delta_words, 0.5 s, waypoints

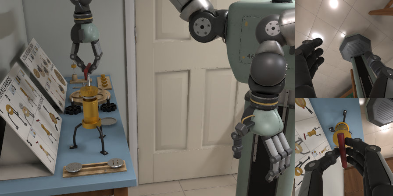R -200 321 1111, 3 100 -1, 100 -3 -3, 7, tips 0 -15 145, 23 9 147, 0 10 146, -23 10 147. L 256 446 714, -1 100 0, -63 0 78, 88, tips 0 54 145, 23 -52 147, 0 -52 147, -23 -52 147. Base. Camera 620, 0 36 93, 100 1 0

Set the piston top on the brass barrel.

R down 11 away 1 tipaway 0 close 7t500512495i500494498m500494498r500492497 L right 0 tipaway 0 open 1t500500500i500499500m500500500r500500500
